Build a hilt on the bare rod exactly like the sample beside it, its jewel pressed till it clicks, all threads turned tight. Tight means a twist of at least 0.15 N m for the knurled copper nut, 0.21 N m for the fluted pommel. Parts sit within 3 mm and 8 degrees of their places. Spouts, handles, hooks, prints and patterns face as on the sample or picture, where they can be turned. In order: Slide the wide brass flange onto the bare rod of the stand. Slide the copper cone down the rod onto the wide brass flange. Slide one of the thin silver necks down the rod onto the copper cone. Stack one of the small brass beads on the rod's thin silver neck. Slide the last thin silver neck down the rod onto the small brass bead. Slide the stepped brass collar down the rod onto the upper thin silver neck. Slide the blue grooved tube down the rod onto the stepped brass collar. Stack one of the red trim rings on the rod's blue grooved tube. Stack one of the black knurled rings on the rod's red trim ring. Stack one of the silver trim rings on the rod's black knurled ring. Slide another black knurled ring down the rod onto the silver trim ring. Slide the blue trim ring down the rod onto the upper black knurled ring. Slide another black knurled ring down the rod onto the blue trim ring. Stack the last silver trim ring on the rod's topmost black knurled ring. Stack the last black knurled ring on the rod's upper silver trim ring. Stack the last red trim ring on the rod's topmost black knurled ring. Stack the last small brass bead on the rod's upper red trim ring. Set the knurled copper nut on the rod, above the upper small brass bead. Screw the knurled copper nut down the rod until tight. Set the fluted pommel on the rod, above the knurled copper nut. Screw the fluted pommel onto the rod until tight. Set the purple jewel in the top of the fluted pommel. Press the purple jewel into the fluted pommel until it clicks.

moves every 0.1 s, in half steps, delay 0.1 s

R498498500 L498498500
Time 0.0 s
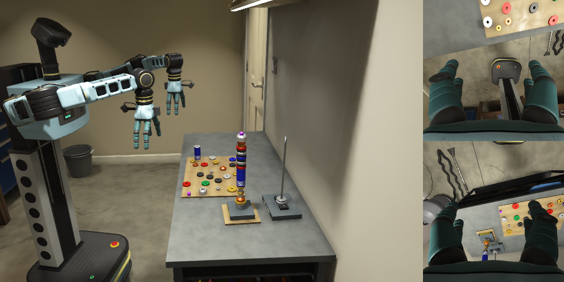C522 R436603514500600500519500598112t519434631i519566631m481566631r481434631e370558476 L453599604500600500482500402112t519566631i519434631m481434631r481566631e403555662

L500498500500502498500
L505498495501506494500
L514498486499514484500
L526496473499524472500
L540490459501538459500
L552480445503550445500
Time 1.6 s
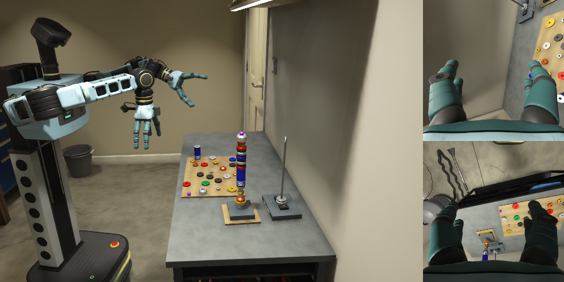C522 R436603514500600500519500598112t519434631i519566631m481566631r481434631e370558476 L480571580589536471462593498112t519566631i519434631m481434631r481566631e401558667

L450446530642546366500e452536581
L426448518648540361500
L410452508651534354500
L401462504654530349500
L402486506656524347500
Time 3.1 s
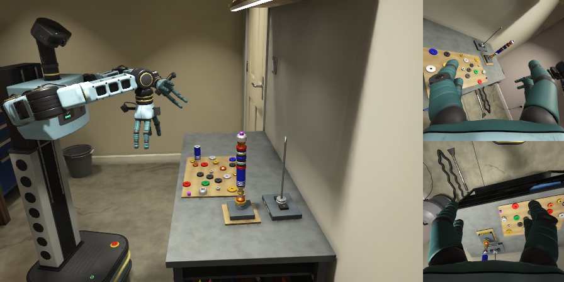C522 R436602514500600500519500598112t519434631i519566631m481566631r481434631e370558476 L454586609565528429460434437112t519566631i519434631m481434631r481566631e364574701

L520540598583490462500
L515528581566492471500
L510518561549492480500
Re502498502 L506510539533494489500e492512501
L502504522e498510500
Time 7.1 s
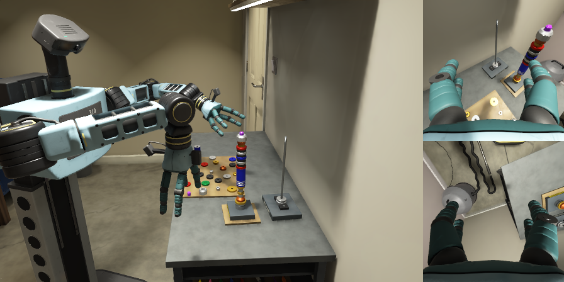C522 R475603413500600500532500595112t519434631i519566631m481566631r481434631e404558386 L514595527574544449443500418112t519566631i519434631m481434631r481566631e421579613

hold
hold
hold
hold
hold
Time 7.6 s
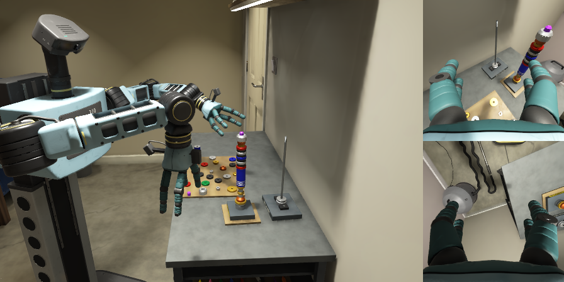C522 R474602414500600500532500595112t519434631i519566631m481566631r481434631e404558385 L514595527574544448443500418112t519566631i519434631m481434631r481566631e422579612

hold
hold
hold
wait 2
L498500498
R498508498e502510502 L498506500e502508500
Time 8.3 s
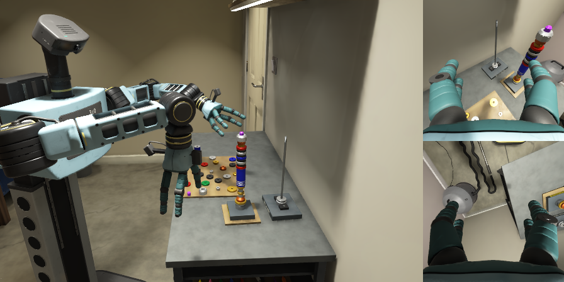C522 R475603414500600500532500595112t519434631i519566631m481566631r481434631e404558385 L514595527574544448443500418112t519566631i519434631m481434631r481566631e422579612

R496520501e502522502 L496520501e502520500
R498536498e502538502 L498536500e502536500
R498550500e502550500 L498550498e502546500
R498560498e502554500 L498560498e502548500
R498560500e502554500 L498558498e502550500
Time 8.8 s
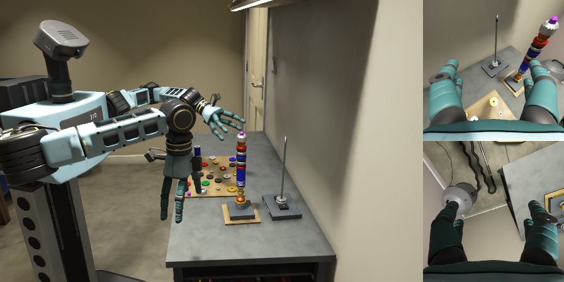C522 R475608414500600500532500595112t519434631i519566631m481566631r481434631e404563385 L514601527573544448443500418112t519566631i519434631m481434631r481566631e422584612

R496552499e500552500 L496552501e502548500
R496552501e502554502 L496550501e502550500
R498552498e502556502 L496552501e502552500
R498554500e502556502 L498552498e504554499
R498552498e502554502 L500550498e504552499
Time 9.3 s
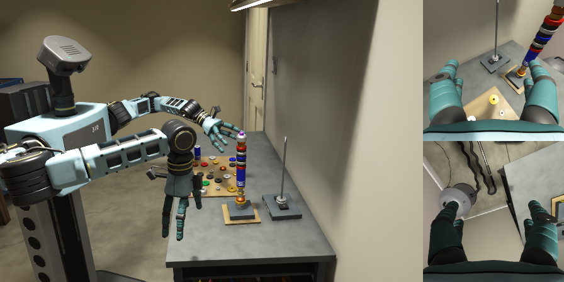C522 R474620414500600500532500595112t519434631i519566631m481566631r481434631e404574385 L514613527573544448443500418112t519566631i519434631m481434631r481566631e422594612

R498554500e502554502 L498552498e504552499
R498552498e502554502 L498552498e502552500
R498552500e502554502 L498552500e502552500
R498552500e502554502 L498550500e502552500
R498552500e502554502 L498552500e502552500
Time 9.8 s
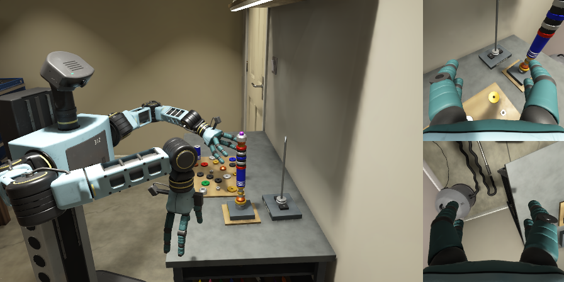C522 R475631414500600500532500595112t519434631i519566631m481566631r481434631e404586385 L514624527574544448443500418112t519566631i519434631m481434631r481566631e422606612

R498546498e502552502 L498546498e502552500
R498536498e501546504 L498536498e504548499
hold
hold
hold
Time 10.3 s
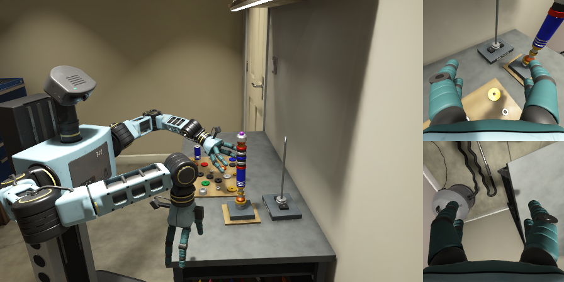C522 R475640414500600500532500595112t519434631i519566631m481566631r481434631e404595385 L514633527574544448443500418112t519566631i519434631m481434631r481566631e422616612

R496502499
hold
L498500500
hold
R498500500 L498504500t500490500i500510500m500510500r500490500
L498512498t500488500i500512500m500512500r500488500
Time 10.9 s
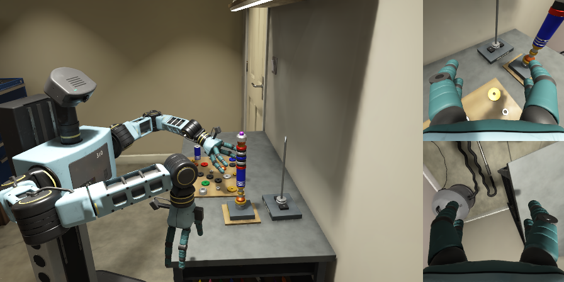C522 R474641414500600500532500595112t519434631i519566631m481566631r481434631e404596385 L514633527574544448443500418112t519566631i519434631m481434631r481566631e422617612

L497528496t500489500i500511500m500511500r500489500
L499550496t500489500i500511500m500511500r500489500
L499568494500502500500t500489500i500511500m500511500r500489500
L501580494t500489500i500511500m500511500r500489500
L499576494t500489500i500511500m500511500r500489500
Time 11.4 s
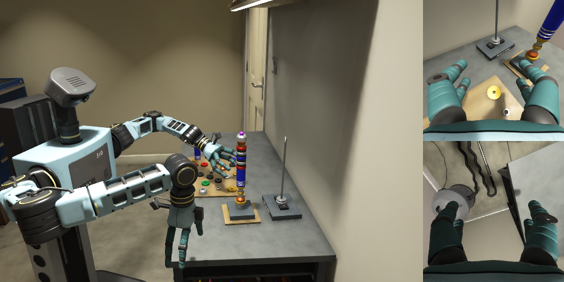C522 R475641414500600500532500595112t519434631i519566631m481566631r481434631e404596385 L514641526573544448443500418081t519548631i519450632m481450632r481550632e422617612

L499562496500502500500t500489500i500511500m500511500r500489500
L497542496t500496500i500510500m500510500r500490500
Lt500495500i500504500m500504500r500496500
Li500504500m500504500r500496500
L498502500t500493499i500508499m500508499r500492499
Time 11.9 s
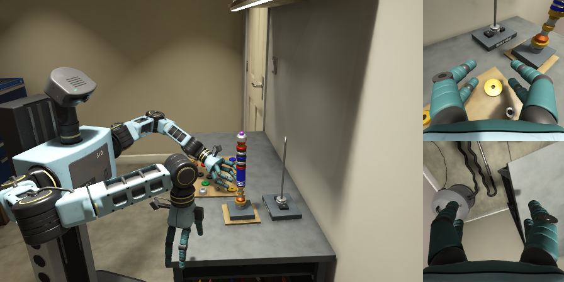C522 R475641414500600500532500595112t519434631i519566631m481566631r481434631e404596385 L514653525573544447442499419055t519536631i519464632m481464632r481536632e424616611

Lt500499500i500502500m500502500r500498500
hold
Lt500502500i500498500m500498500r500502500
hold
L498502500
L498512500502500498500
L498522500
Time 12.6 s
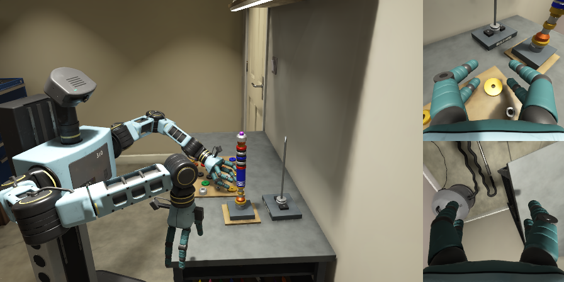C522 R475641414500600500532500595112t519434631i519566631m481566631r481434631e404596385 L514653525573544447442499419050t519533631i519467631m481467631r481533631e424616611

L498526498
L498522498
L498514498
hold
hold
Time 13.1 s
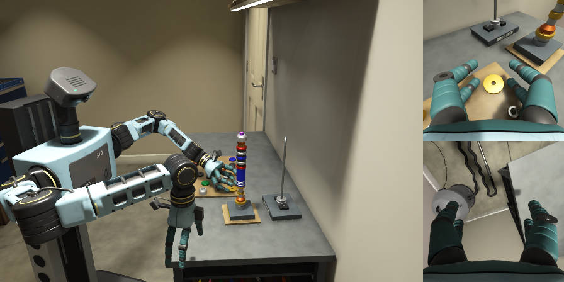C522 R475641414500600500532500595112t519434631i519566631m481566631r481434631e404596385 L514658525573544448442500419050t519533631i519467631m481467631r481533631e425616611

hold
L498504500t500496500i500504500m500504500r500496500
L498508500500500502500t500488500i500512500m500512500r500488500
Lt500488500i500512500m500512500r500488500
L498504500
Lt500500499i500503498m500504498r500494498
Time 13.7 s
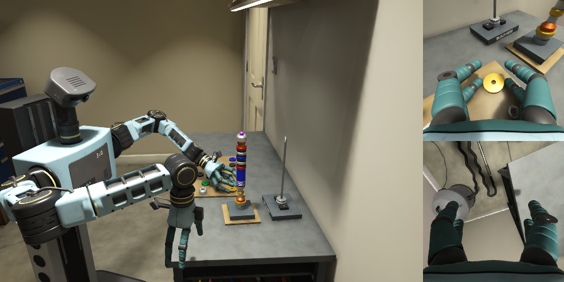C522 R474641414500600500532500595112t519434631i519566631m481566631r481434631e404596385 L514659525573544447441500419032t519523631i519475631m481474632r481528632e425616610

Lt500501499i500503498m500506497r500492497
hold
Lr500492498
Lm500506499
L498500502
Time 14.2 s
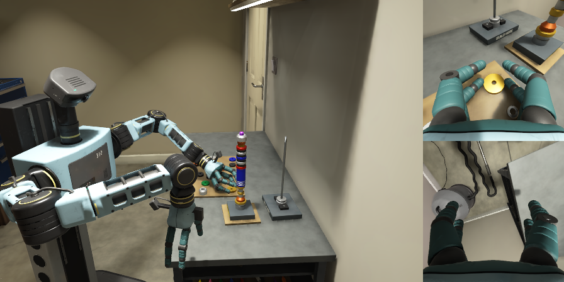C522 R474641414500600500532500595112t519434631i519566631m481566631r481434631e404596385 L514659525573544447441500419026t519522630i519480629m481475630r481528631e426616610

L498486502
L500466500
L509432492
L518406485500502498500
L528386475500504498500
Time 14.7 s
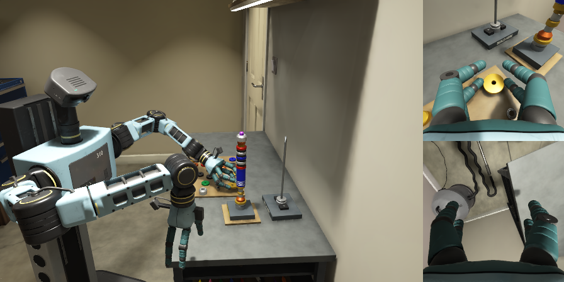C522 R475641414500600500532500595112t519434631i519566631m481566631r481434631e404596385 L515652525573544448442500419026t519522630i519480629m481474631r481527631e425616611

L537380468500506500500
L543376465500506500500
L543374463500506500500
L543374463500506498500
L543374463
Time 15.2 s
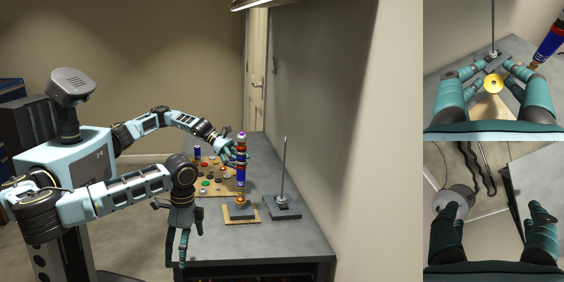C522 R475641414500600500532500595112t519434631i519566631m481566631r481434631e404596385 L524628518571545445439500421026t519522630i519480629m481474631r481527631e433609607

L543376463500504498500
L543376463500504500500
L543376463500506500500
L545376462500506498500
L552384457500506498500
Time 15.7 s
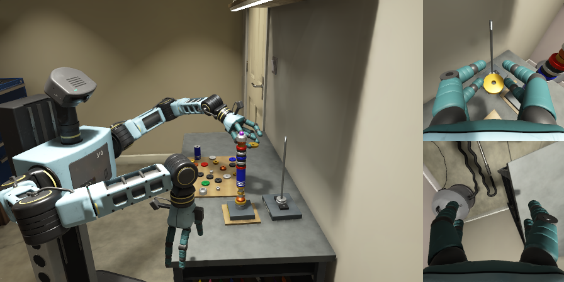C522 R475641414500600500532500595112t519434631i519566631m481566631r481434631e404596385 L534602510568545442435500424026t519522630i519480629m481474631r481527631e444598597

L563398449
L577426437498504498500e556454394
L589456427498504498500e557468379
L595484424500504498500
L592500428499504496500
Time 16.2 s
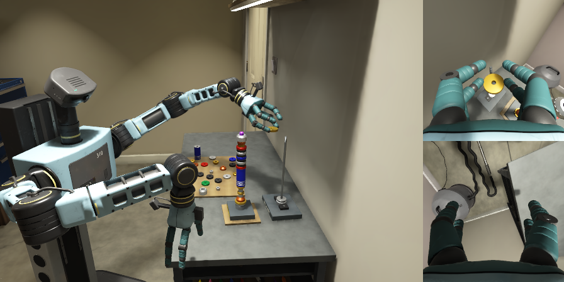C522 R475641414500600500532500595112t519434631i519566631m481566631r481434631e404596385 L549585498565545439432499427026t519522630i519480629m481474631r481527631e455588578

L574508441
L552508459
L529506479500500498500
hold
L502502500
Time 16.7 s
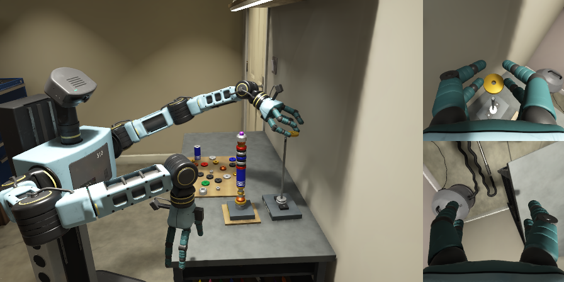C522 R475641413500600500532500595112t519434631i519566631m481566631r481434631e404596385 L562586488564544437430500428026t519522630i519480629m481474631r481527631e462588555

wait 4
L496498503
hold
L496500503
hold
hold
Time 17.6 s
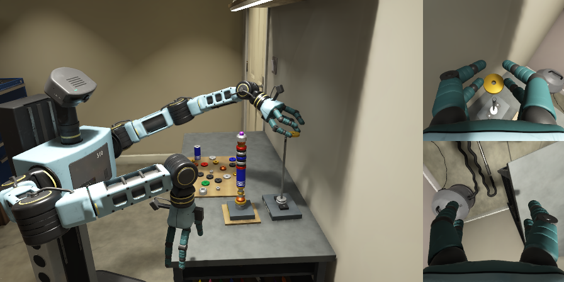C522 R475641414500600500532500595112t519434631i519566631m481566631r481434631e404596385 L563587488564544438430500428026t519522630i519480629m481474631r481527631e462589554

hold
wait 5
L485498508
L477500518500498498500
L470502525
L469504523
